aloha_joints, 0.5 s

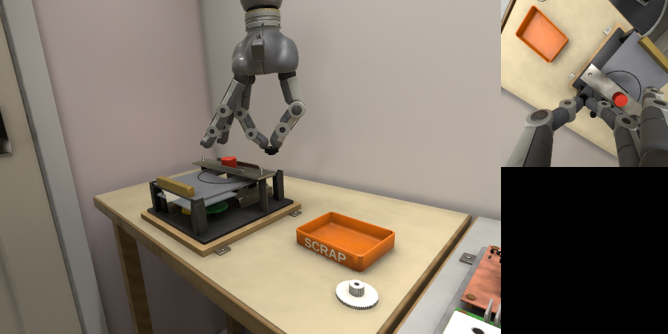R joints 23 21 15 96 -27 76 -141, 592 -104 946, 0 0 -100, -40 92 0, 2, tips 0 -14 176, 30 108 170, 0 12 178, -30 97 175. Torso joints 625. Camera 138 -383 1028, 79 56 -25, 57 -82 -7
[0.405, 0.365, 0.265, 1.669, -0.473, 1.321, -2.462, 0.01, 0.000, -0.014, 0.176, 0.030, 0.108, 0.170, 0.000, 0.012, 0.178, -0.030, 0.097, 0.175, 0.625]

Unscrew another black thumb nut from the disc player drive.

[0.217, 0.599, 0.101, 1.449, -0.429, 1.293, -1.556, 0.00, 0.000, -0.009, 0.174, 0.030, 0.109, 0.169, 0.000, 0.003, 0.175, -0.030, 0.097, 0.175, 0.625]
